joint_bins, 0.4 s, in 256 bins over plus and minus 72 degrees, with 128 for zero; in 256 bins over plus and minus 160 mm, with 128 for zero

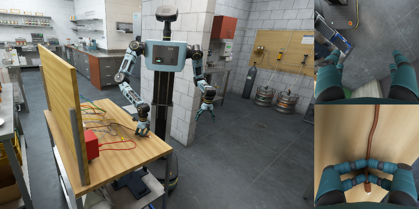R joints 33 21 -71 69 41 -69 -105, 415 -119 843, -1 -2 -100, -90 44 0, 0, tips 19 -7 108, 19 7 109, -19 9 109, -19 -8 108. L joints -29 14 14 122 19 -95 -94, 272 340 952, 0 0 -100, 0 100 0, 112, tips 19 66 131, 19 -66 131, -19 -66 131, -19 66 131. Torso joints 928. Base. Camera 1453 27 1540, -92 -5 -39, -7 100 5

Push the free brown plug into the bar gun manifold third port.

128 128 128 128 128 128 128 1 128 122 135 128 136 140 128 135 139 128 120 139 128 128 128 128 128 128 128 255 128 128 128 128 128 128 128 128 128 128 128 128 128 128 128 128
